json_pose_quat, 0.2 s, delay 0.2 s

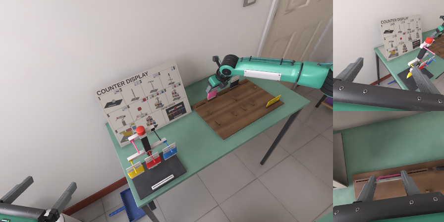R 779 -311 870, 41 3 -91, 7 -100 0, 55. L 480 409 1100, 79 -46 -40, -53 -84 -9, 110. Base. Camera 196 164 1515, 64 -21 -74, -42 -90 -11
{"right": {"position": [0.779, -0.311, 0.870], "rotation": [0.009, -0.977, -0.035, -0.208], "gripper": 0.055}, "left": {"position": [0.480, 0.409, 1.100], "rotation": [0.114, 0.797, -0.258, 0.534], "gripper": 0.110}, "base": [0.000, 0.000, 0.000]}

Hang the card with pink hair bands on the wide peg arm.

{"right": {"position": [0.779, -0.311, 0.887], "rotation": [0.009, -0.978, -0.035, -0.208], "gripper": 0.047}, "left": {"position": [0.479, 0.409, 1.101]}}
